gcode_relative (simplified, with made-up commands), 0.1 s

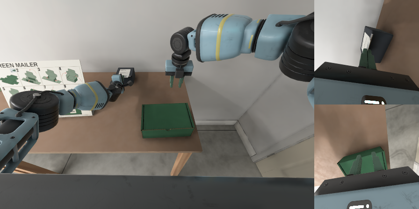R 587 -84 183, 8 0 -100, -1 -100 0, 30. L 785 243 83, 98 1 -21, -21 -1 -98, 0. Base. Camera 134 1 545, 66 1 -75, 1 -100 0

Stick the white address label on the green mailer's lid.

T2 G91 G1 X-0.2 Y-0.5 Z6.2
